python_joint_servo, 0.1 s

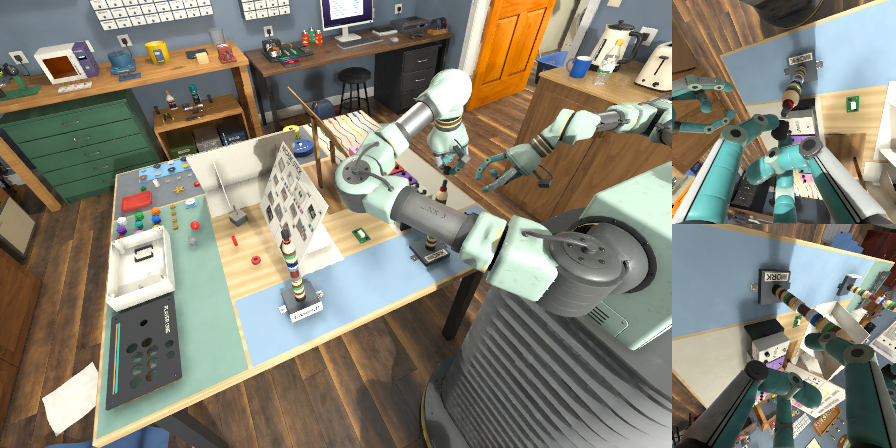R joints 81 50 -84 132 89 -63 37, 433 -67 259, 27 60 -75, 31 68 66, 50, tips 0 28 102, 31 17 147, -31 17 147. L joints 92 34 -67 112 138 -118 45, 455 89 356, 8 -25 -96, -26 93 -26, 25, tips 0 -28 103, 15 -7 149, -16 -7 149. Torso joints 415. Base. Camera -76 629 857, 67 -26 -70, -42 -91 -5
right.servo_j([1.418, 0.876, -1.460, 2.311, 1.560, -1.107, 0.653])
right.gripper.move(0.050)
right.move_thumb(0.000, 0.028, 0.102)
right.move_index(0.031, 0.017, 0.147)
right.move_middle(-0.031, 0.017, 0.147)
left.servo_j([1.597, 0.591, -1.173, 1.950, 2.416, -2.067, 0.793])
left.gripper.move(0.025)
left.move_thumb(0.000, -0.028, 0.103)
left.move_index(0.015, -0.007, 0.149)
left.move_middle(-0.016, -0.007, 0.149)
torso.move(0.415)
base.move(0.000, 0.000, 0.000)

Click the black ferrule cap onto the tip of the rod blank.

right.move_thumb(0.000, 0.028, 0.103)
left.servo_j([1.559, 0.580, -1.179, 1.950, 2.379, -2.057, 0.777])
left.gripper.move(0.010)
left.move_thumb(0.000, -0.028, 0.102)
left.move_index(0.009, -0.005, 0.147)
left.move_middle(-0.009, -0.006, 0.147)
